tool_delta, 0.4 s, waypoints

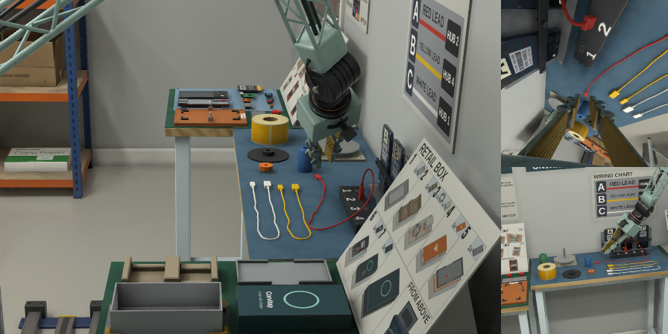R 188 652 1851, 4 75 66, -88 33 -32, 26. Camera 738, 1 35 94, 100 -2 0

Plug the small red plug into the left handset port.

R486492538488472543500
